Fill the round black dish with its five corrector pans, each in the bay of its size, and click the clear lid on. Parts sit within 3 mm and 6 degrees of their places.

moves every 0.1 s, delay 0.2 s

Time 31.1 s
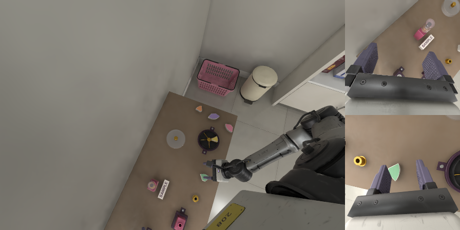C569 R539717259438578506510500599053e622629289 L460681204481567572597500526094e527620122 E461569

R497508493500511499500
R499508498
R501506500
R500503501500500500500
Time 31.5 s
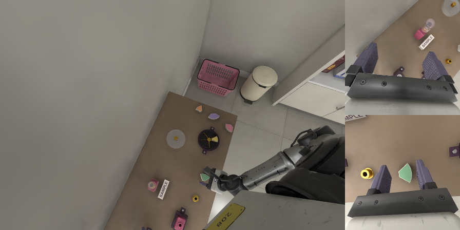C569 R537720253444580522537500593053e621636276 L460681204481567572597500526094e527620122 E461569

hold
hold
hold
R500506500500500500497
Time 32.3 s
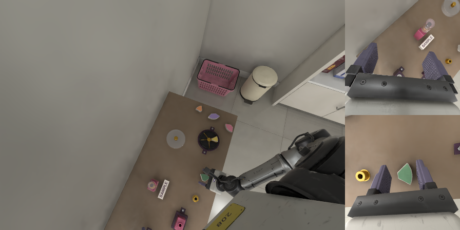C569 R537725254444580523538500593053e619638275 L460681204481567572597500526094e527620122 E461569

R500505500500500499478
hold
hold
hold
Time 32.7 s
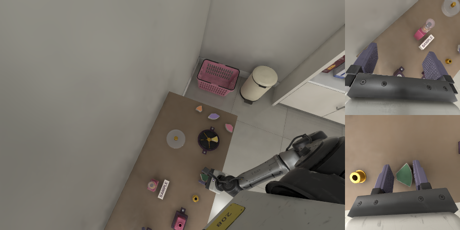C569 R537728254445580523538500593037e618639274 L460681204481567572597500526094e527620122 E461569

R500499500
R500496500
R500492500500501500500
R501489501500506500500
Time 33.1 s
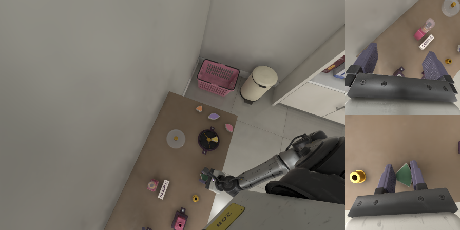C569 R537728254445580523538500593033e618639274 L460681204481567572597500526094e527620122 E461569

R501488503500512501500
R503486509500520501500
R505483514500526500500
R507484520500529500500
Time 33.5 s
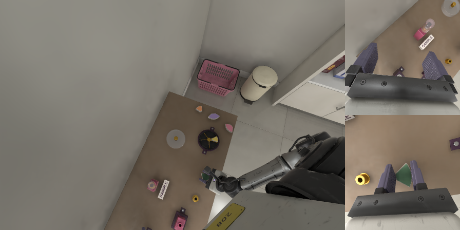C569 R538723255447580529549500587033e620638273 L460681204481567572597500526094e527620122 E461569

R509487522501530500500
R510491524501530500500
R509493524500530500500
R509495525500530500500
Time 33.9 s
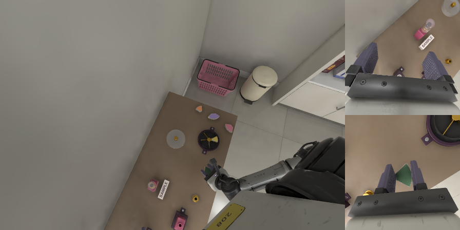C569 R540718262461580546577500564033e623637267 L460681204481567572597500526094e527620122 E461569

R510496524500530500500
R511497523500529500500
R511498523500529499500
R511499524501530499500
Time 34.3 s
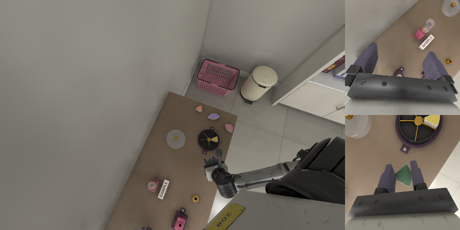C569 R545715273488580559598500520033e622639261 L460681204481567572597500526094e527620122 E461569

R510499523501530500500
R510500522500529500500
R510501522500529500500
R510502522500530500500
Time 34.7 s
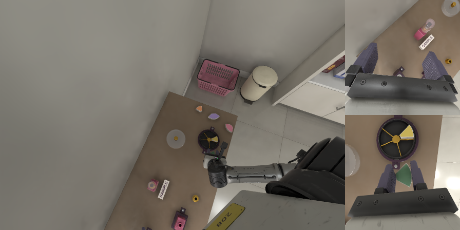C569 R550715283514580559597500476033e618643255 L460681204481567572597500526094e527620122 E461569

R510503522500530500500
R510504521500529500500
R509505519500528500500
R506506514500523500500
